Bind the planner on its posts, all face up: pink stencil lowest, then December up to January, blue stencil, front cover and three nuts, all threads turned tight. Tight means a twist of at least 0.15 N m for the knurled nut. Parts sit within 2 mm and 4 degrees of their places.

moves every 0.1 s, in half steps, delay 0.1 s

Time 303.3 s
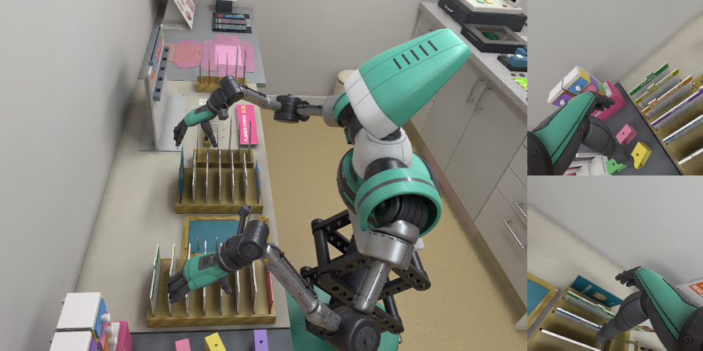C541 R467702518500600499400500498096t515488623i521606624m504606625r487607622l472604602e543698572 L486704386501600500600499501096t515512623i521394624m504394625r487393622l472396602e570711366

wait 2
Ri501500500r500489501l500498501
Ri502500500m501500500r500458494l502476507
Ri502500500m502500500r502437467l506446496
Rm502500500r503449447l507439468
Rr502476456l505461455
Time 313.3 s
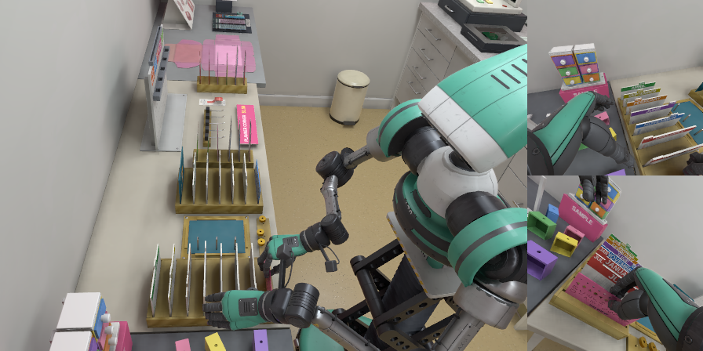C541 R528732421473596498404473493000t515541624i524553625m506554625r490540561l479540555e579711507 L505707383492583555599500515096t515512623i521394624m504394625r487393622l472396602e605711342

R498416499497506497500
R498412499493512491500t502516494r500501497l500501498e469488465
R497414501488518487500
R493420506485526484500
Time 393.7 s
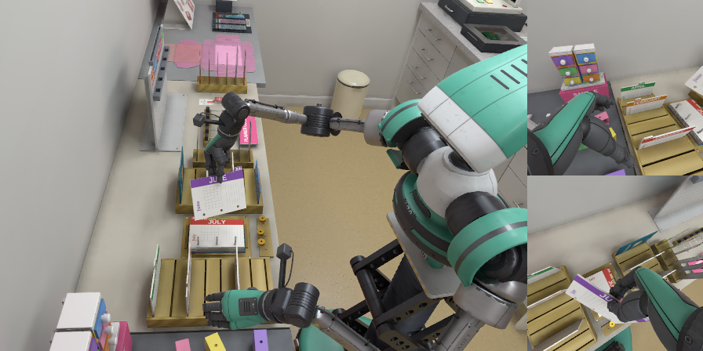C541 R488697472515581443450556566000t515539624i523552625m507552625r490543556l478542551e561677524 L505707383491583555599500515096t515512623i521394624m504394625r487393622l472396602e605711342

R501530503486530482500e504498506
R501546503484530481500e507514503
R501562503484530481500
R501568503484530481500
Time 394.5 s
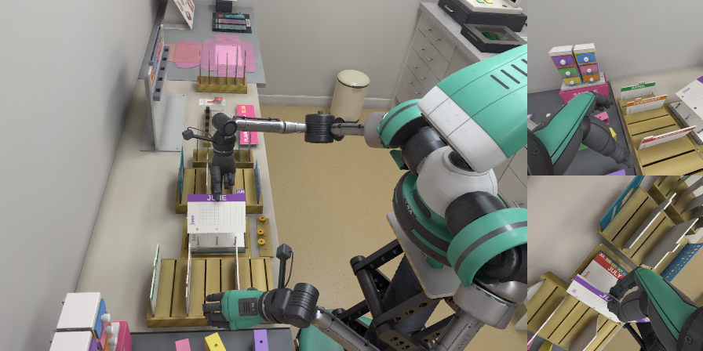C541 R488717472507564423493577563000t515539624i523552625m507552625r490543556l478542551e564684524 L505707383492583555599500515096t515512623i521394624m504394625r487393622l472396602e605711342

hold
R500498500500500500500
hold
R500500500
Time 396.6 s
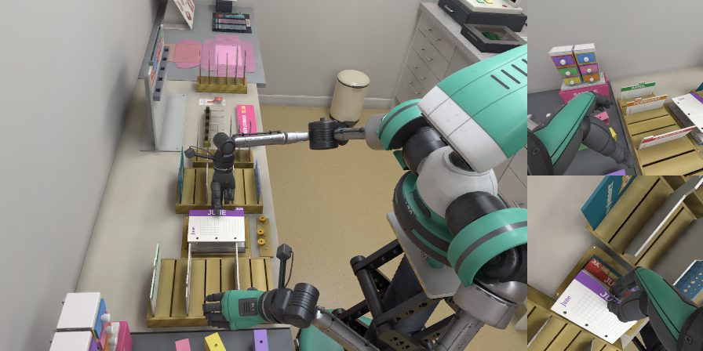C541 R488737477507563423493578563000t515539624i524552625m507552625r490543556l478542551e569690525 L505707383492583555599500515096t515512623i521394624m504394625r487393622l472396602e605711342

R500500506
R500504504i498494498m499492495
R500506504
hold
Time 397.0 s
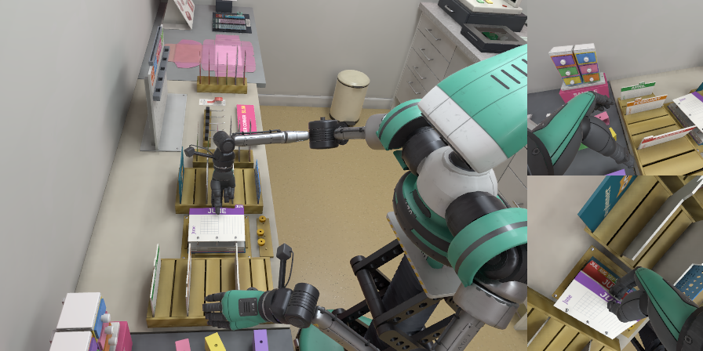C541 R488737478507563423493578562000t515539624i524552625m507552625r490543556l478542551e569690525 L505707383491583555599500515096t515512623i521394624m504394625r487393622l472396602e605711342

R499500502
hold
hold
R500510500t501508498i499497499m499496498
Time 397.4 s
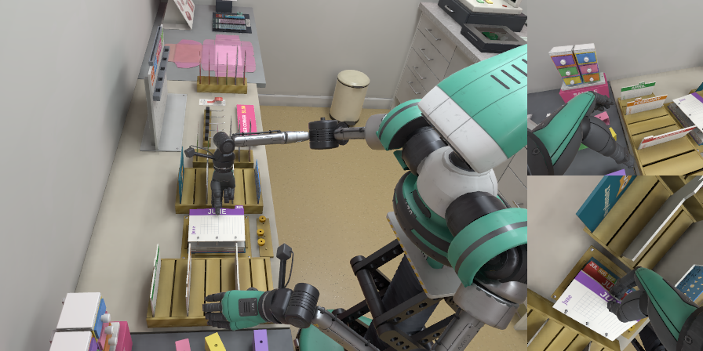C541 R488738478507563423493578563000t515539624i524552625m507552625r490543556l478542551e569690525 L505707383491583555599500515096t515512623i521394624m504394625r487393622l472396602e605711342

R500520500t499500500i500499500m500499500
R500518500t500499500i500501500m500501500
R500508500504498500500t500499500i500501500m500502500
R500502504515500501500t500498499i500502499m500503499
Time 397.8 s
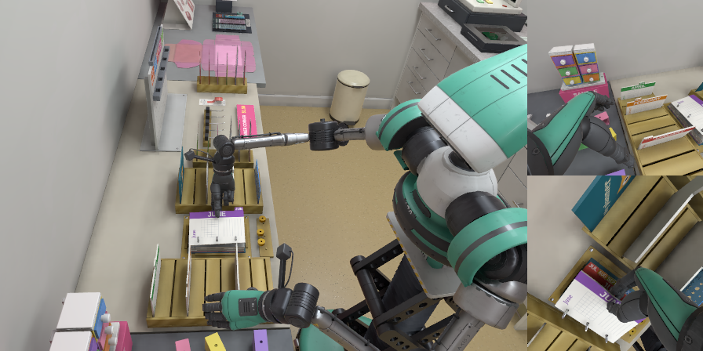C541 R488741479507563423493577563002t515537624i524554626m507553625r490543556l478542551e569691524 L505707383492583555599500515096t515512623i521394624m504394625r487393622l472396602e605711342

R500496511526500504500t500498500i500503500m500503500
R499492515533496504500t500495500i500507500m500506500r500498504l500499503
R500490517535492505500
R499490515528484511500t500498500r500498507l501498506e495482509
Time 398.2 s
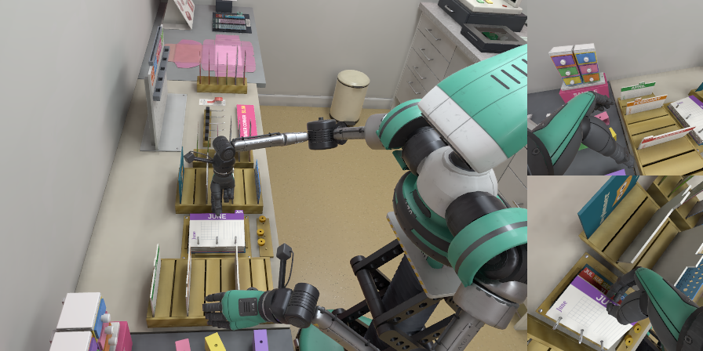C541 R488741482507580440488561579012t515532624i524560626m507559625r490541559l478541553e567689524 L505707383491583555599500515096t515512623i521394624m504394625r487393622l472396602e605711342

R498488512520474514500t500501500i499501500
R500470506516468515500t500501500l500500503
R502452501514468514500r500500502l500500502
R501436498512466513500r500500502l500500502
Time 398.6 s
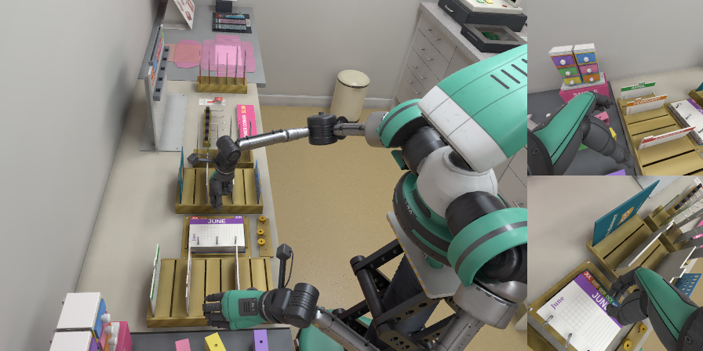C541 R487735484510588453465547581013t515533624i523561626m507560625r490541563l478540558e567685528 L505707383492583555599500515096t515512623i521394624m504394625r487393622l472396602e605711342

R498428499511466515500r500500502
R496428511511466515500
R491434529512466513500r500500501
R481456555512466513500
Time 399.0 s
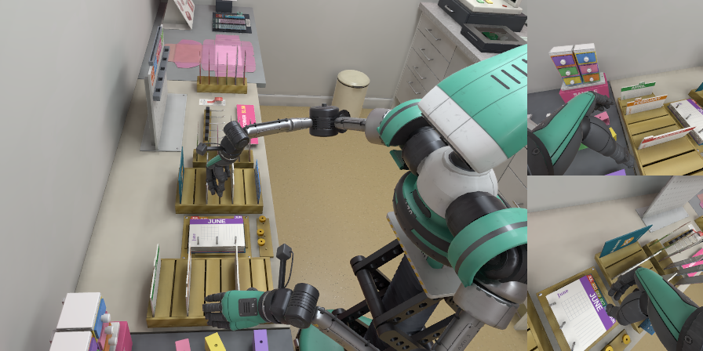C541 R487721486511592463443536574013t515533624i523561626m507560625r490541565l478539559e568681531 L505707383492583555599500515096t515512623i521394624m504394625r487393622l472396602e605711342

R473476577510466514500
R470490591510468514500
R468496595511468515500
R468498589513466516500
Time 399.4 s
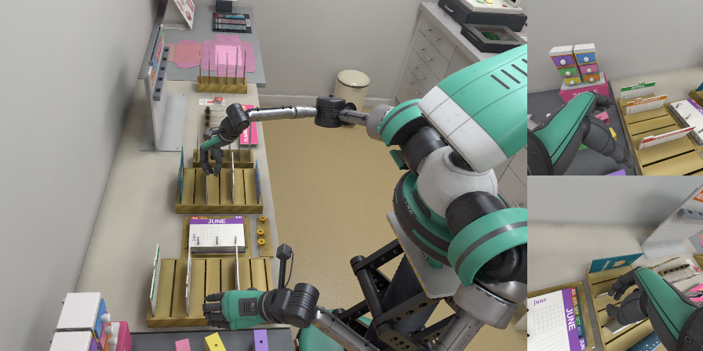C541 R480717507508596475421521557013t515533624i523561626m507560625r490541566l478539559e574675539 L505707383492583555599500515096t515512623i521394624m504394625r487393622l472396602e605711342

R475500578511466515500e524480526
R484498554511466515500
R491498529513466516500
R498500510513466516500
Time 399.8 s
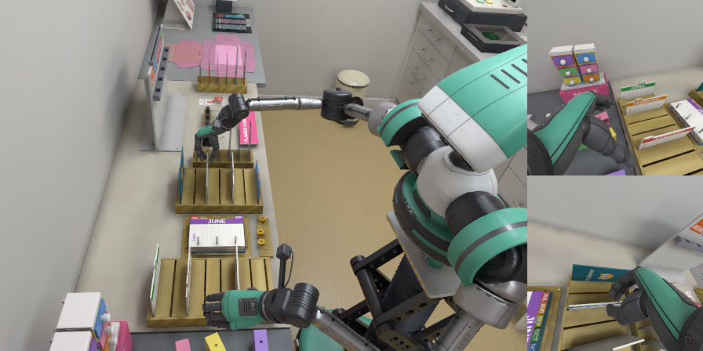C541 R475717520502599486407507535013t515533624i523561626m507560625r490541566l478539559e579672544 L505707383491583555599500515096t515512623i521394624m504394625r487393622l472396602e605711342

R502500501511466515500
R501500496511468515500
R501500496511468515500
R503506499511468515500
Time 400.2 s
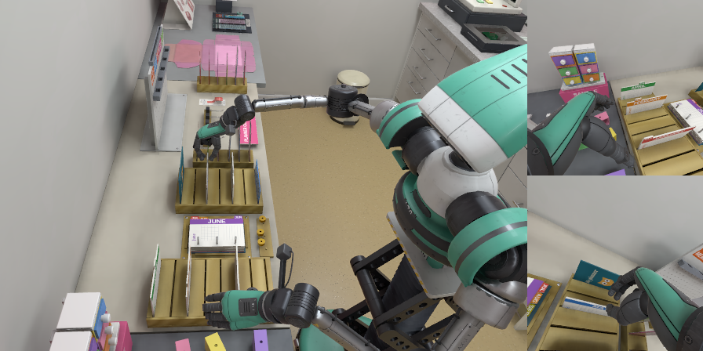C541 R475717520493600495401494511013t515533624i523561626m507560625r490541566l478539559e584670547 L505707383492583555599500515096t515512623i521394624m504394625r487393622l472396602e605711342

R503514499510470512500
R503516499507478509500
R503514499502486505500
R500506500501494503500
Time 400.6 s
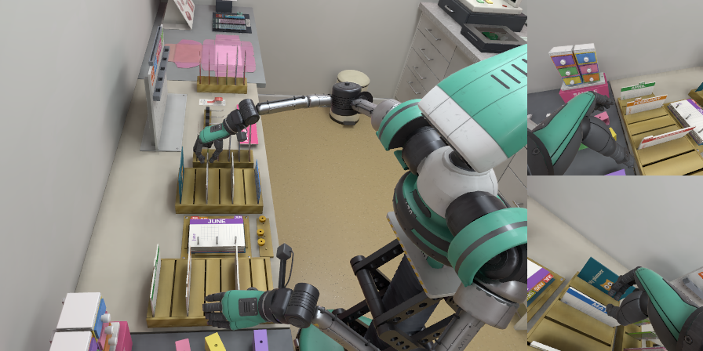C541 R475720520486599499401486493013t515533624i523561626m507560625r490541566l478539559e587670549 L505707383492583555599500515096t515512623i521394624m504394625r487393622l472396602e605711342

R500502500
hold
hold
R502510501
R501522503
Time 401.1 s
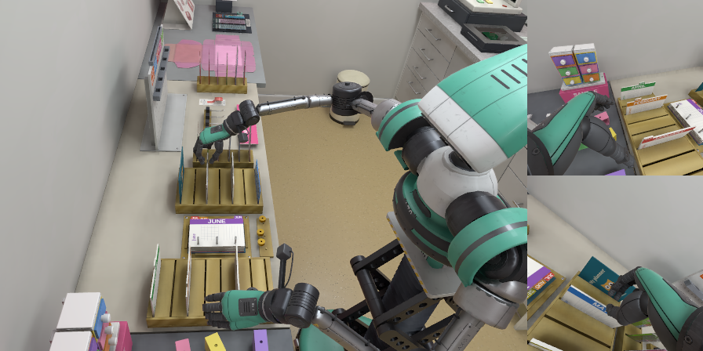C541 R475720520486599499401486492013t515533624i523561626m507560625r490541566l478539559e587670549 L505707383491583555599500515096t515512623i521394624m504394625r487393622l472396602e605711342

R499536502
R499544502t500502500i500496500m499497500
R501540503t500504500i500494500m499495500
R502528501
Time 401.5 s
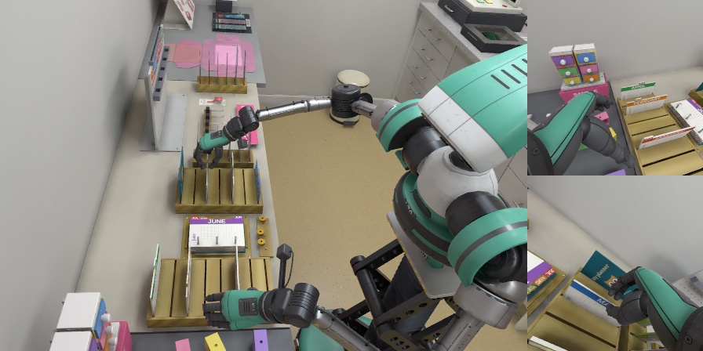C541 R475729520486599499401486493011t515534624i523559626m506559625r490541566l478539559e586672548 L505707383492583555599500515096t515512623i521394624m504394625r487393622l472396602e605711342

Rt500504500i500494499m500495500
R500502500t500504500i500494499m500495500
Rm500495500
R500500500t500502499i500499499m500499499
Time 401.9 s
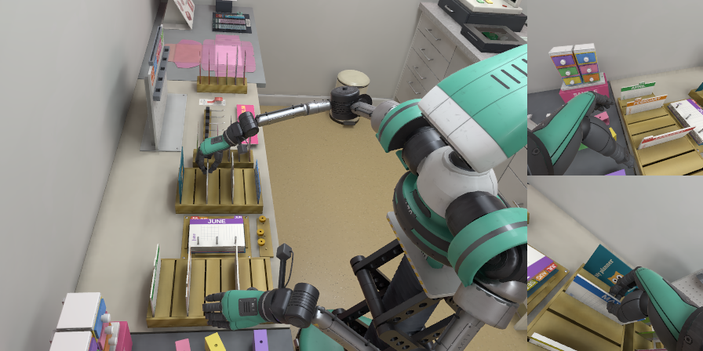C541 R475731520486599499401486493001t515537625i524553625m506553626r490541566l478539559e586673548 L505707383491583555599500515096t515512623i521394624m504394625r487393622l472396602e605711342

Rt501509496i499497498m500497497r500500498l501500499
Rt501516494i498494497m500495496r500500497l501500497
R500496500t501516494m500494497
R500490500m499494497r500500497
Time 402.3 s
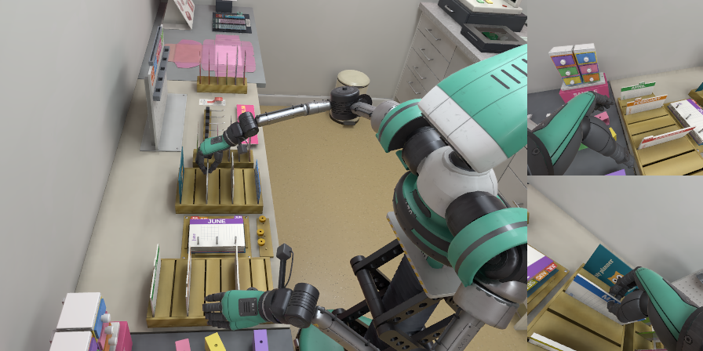C541 R475731520486599499401486493000t515539623i523553625m507553624r490541564l479540557e586673548 L505707383492583555599500515096t515512623i521394624m504394625r487393622l472396602e605711342

R500472500i498492497m499493497r500500497l500500498
R500454500l500500498
R502432501t502514495r500500497l500501498
R501416498497504497500
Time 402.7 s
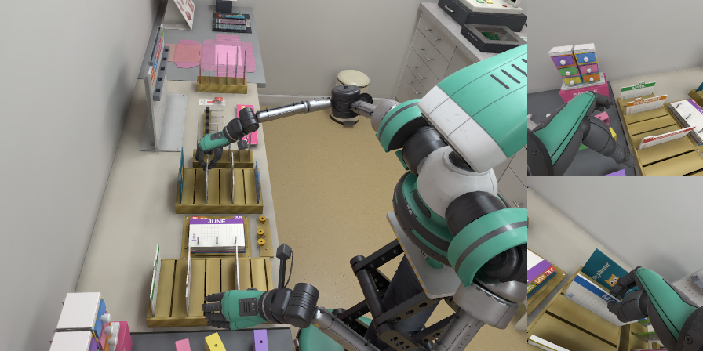C541 R475724520486599499401486493000t515539623i523553625m506553625r490540561l479540555e587670549 L505707383492583555599500515096t515512623i521394624m504394625r487393622l472396602e605711342

R500408500494512493500r500501497l500501498
R498410499490520488500
R500420496487526484500
R501436485486528482500r499501498l500501498e468492483
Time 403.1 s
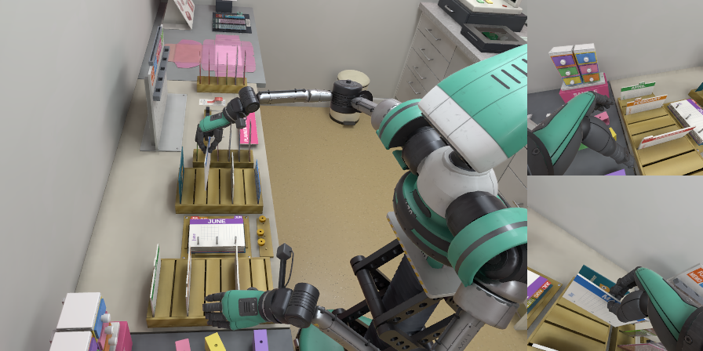C541 R475705520492600494400492504000t515539624i523552625m506552625r490541558l478541553e584668548 L505707383491583555599500515096t515512623i521394624m504394625r487393622l472396602e605711342

R506460466484530481500
R512480445484530481500
R519494428486530482500
R519498422486530482500
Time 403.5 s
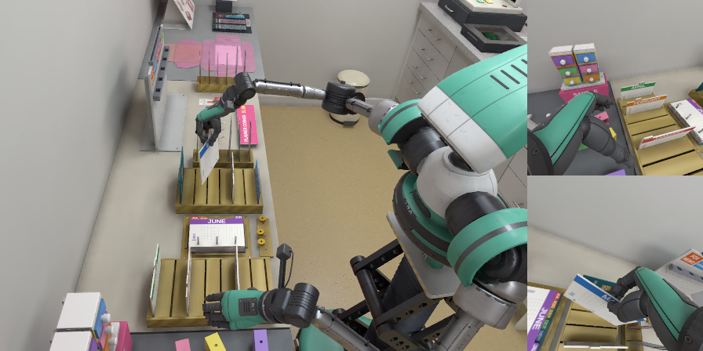C541 R478697510504598482404508526000t515539624i523552625m506552625r490542556l478542551e576668543 L505707383491583555599500515096t515512623i521394624m504394625r487393622l472396602e605711342

R520500420486530482500
R520500420486530482500
R520500420484530481500
R520500420484530481500
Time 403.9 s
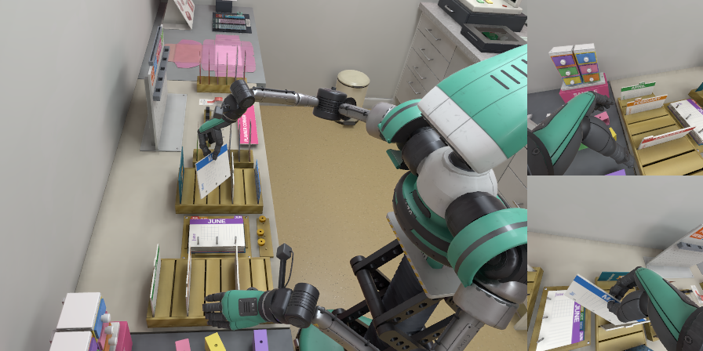C541 R483697492511595470415525546000t515539624i523553625m506552625r490542556l478542551e569671536 L505707383491583555599500515096t515512623i521394624m504394625r487393622l472396602e605711342

R522500421484530481500
R520502426484530481500e471506463
R514500446484530481500
R511500466486530482500
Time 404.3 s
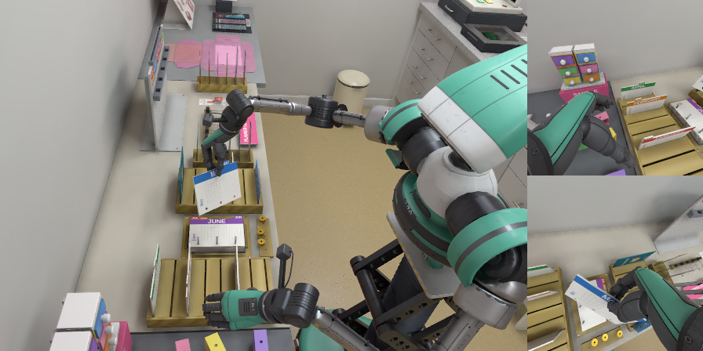C541 R487697475516588455432543559000t515539624i523553625m506552625r490542556l478542551e563673528 L505707383491583555599500515096t515512623i521394624m504394625r487393622l472396602e605711342

R506502485484530481500
R501504498484530481500
R500516504484530481500
R501532503486530482500
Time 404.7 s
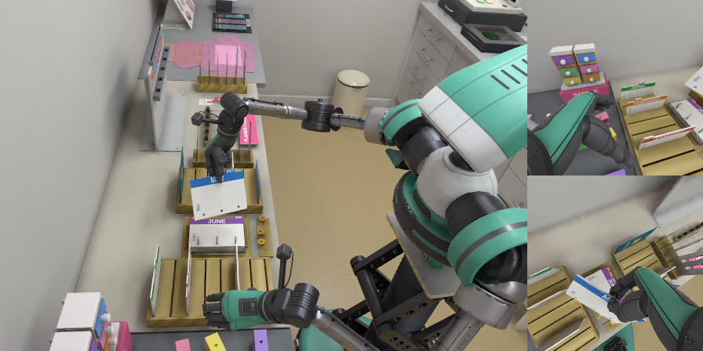C541 R488698472516579441454559567000t515539624i523553625m506552625r490542556l478542551e561675525 L505707383492583555599500515096t515512623i521394624m504394625r487393622l472396602e605711342

R501550503486530482500
R501562503484530481500
R500568504483530483500
R501564503485528484500
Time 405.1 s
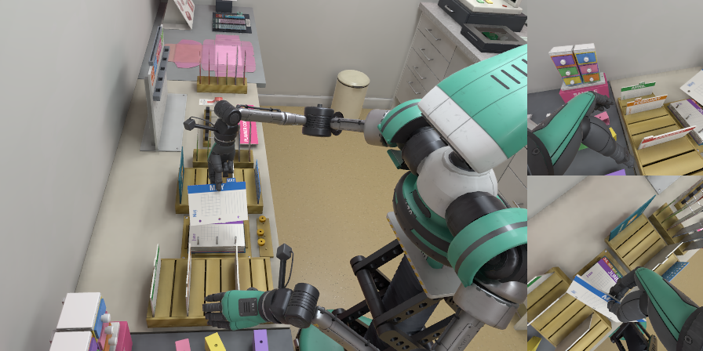C541 R488709472511569429479572567000t515539624i523553625m506552625r490542556l478542551e563681525 L505707383492583555599500515096t515512623i521394624m504394625r487393622l472396602e605711342

R504550501490522488500
R502530501493514491500
R500514500495508496500
R500504500
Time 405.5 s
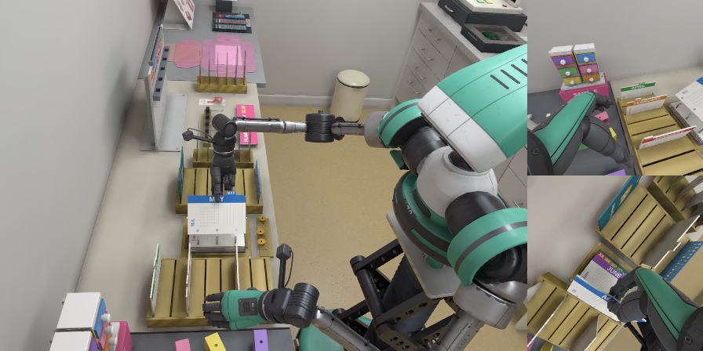C541 R488718472507563423494577563000t515539624i523553625m506552625r490542556l478542551e565684525 L505707383492583555599500515096t515512623i521394624m504394625r487393622l472396602e605711342

hold
hold
R502506501
R502518501502498501500
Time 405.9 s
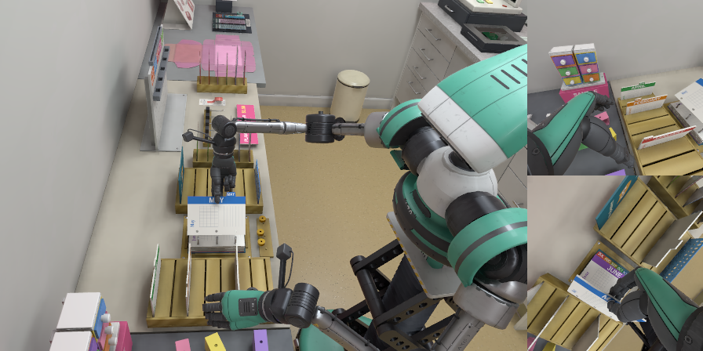C541 R488719472506563422495578562000t515539624i523553625m506552625r490542556l478542551e565684525 L505707383491583555599500515096t515512623i521394624m504394625r487393622l472396602e605711342

R501536503
R502548505499498502500
R502550511499498502500
R501542520e510504508
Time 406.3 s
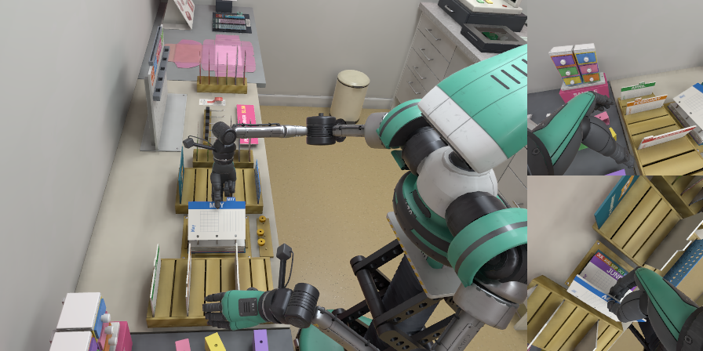C541 R488727473506563422494578563000t515539624i523552625m506553625r490542556l478542551e567687525 L505707383492583555599500515096t515512623i521394624m504394625r487393622l472396602e605711342

R500536517500498500500e506502507
R499530513
R501526509500500500500
R500516506
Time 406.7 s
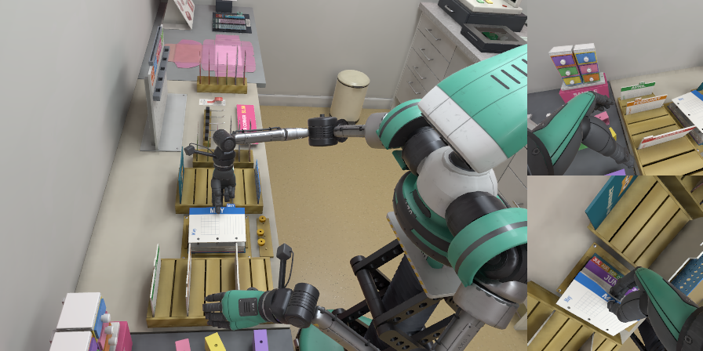C541 R488734476507563422493578562000t515539624i523553625m506553625r490542556l478542551e568688526 L505707383492583555599500515096t515512623i521394624m504394625r487393622l472396602e605711342

hold
R500500500
hold
R500500500
hold
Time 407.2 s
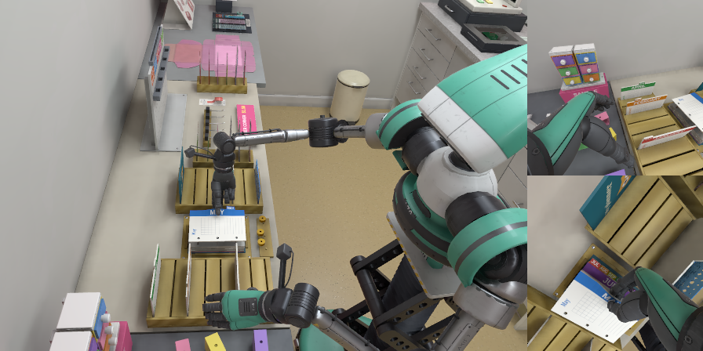C541 R488737477507563422493578562000t515539624i523553625m506553625r490542556l478542551e568688526 L505707383491583555599500515096t515512623i521394624m504394625r487393622l472396602e605711342

hold
R500498504500502500500
R498498510
R498500510500502500500
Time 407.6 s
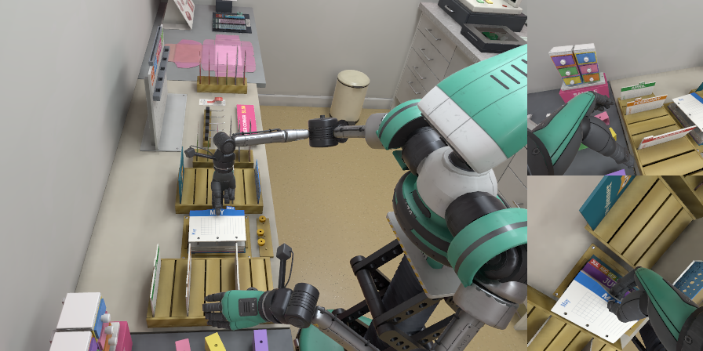C541 R488737477506563422493578562000t515539624i523553625m506553625r490542556l478542551e568688526 L505707383492583555599500515096t515512623i521394624m504394625r487393622l472396602e605711342

R500500506
R500502504
R500504504
hold
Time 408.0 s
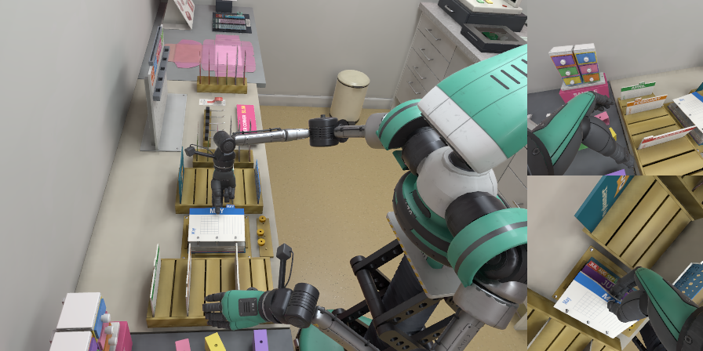C541 R488737478506563422494578562000t515539624i523553625m506553625r490542556l478542551e569688526 L505707383491583555599500515096t515512623i521394624m504394625r487393622l472396602e605711342

hold
R499500502i499493498r500501500
hold
R499500502t501511496i499495498m499495497
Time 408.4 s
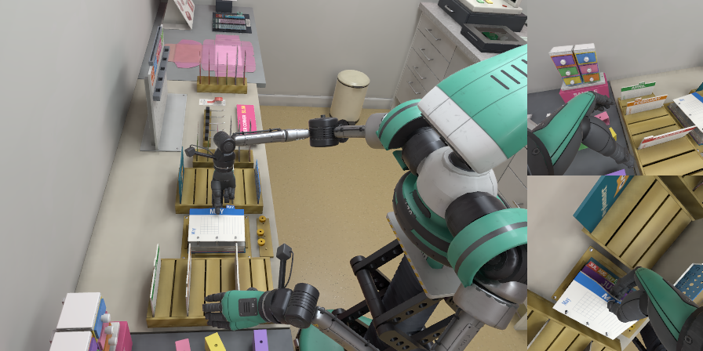C541 R488738479506563422494578562000t515539624i523553625m506553625r490542556l478542551e569688526 L505707383491583555599500515096t515512623i521394624m504394625r487393622l472396602e605711342

R500508500t500504499i499498499m500498499
R500518500t500499500i499501500m500501500r500499500
R502516501502500501500i500501500
R502506501506500500500t500498500i500502500m500502500
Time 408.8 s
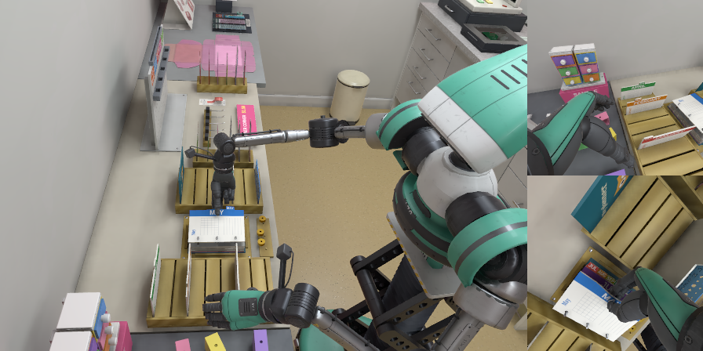C541 R488740479506563423494578563002t515537624i523554626m506554625r490542556l478542551e569689526 L505707383492583555599500515096t515512623i521394624m504394625r487393622l472396602e605711342

R500498504517500500500t500498500i500502500m500502500
R498492510529498502500t500496500i500504500m500504500
R498490516536494507500t500497500
R499490519535490509500t500499500l500500501
